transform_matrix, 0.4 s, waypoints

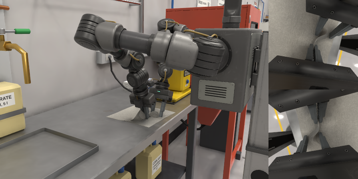R 354 -1 18, 3 34 -94, 100 -4 1, 38. L 382 53 18, -2 -34 -94, -100 4 0, 4. Camera -139 979 405, 52 -82 -24, -85 -53 0
right matrix: 0.036 0.999 0.028 0.354 0.939 -0.043 0.342 -0.001 0.343 0.014 -0.939 0.018; gripper: 0.038
left matrix: -0.042 -0.999 -0.016 0.382 -0.940 0.045 -0.339 0.053 0.339 0.000 -0.941 0.018; gripper: 0.004

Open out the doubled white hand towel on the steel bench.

right matrix: 0.037 0.999 0.024 0.370 0.939 -0.044 0.342 -0.001 0.343 0.010 -0.939 0.018; gripper: 0.018
left matrix: -0.041 -0.999 -0.015 0.382 -0.940 0.044 -0.340 0.053 0.340 0.000 -0.940 0.018; gripper: 0.006
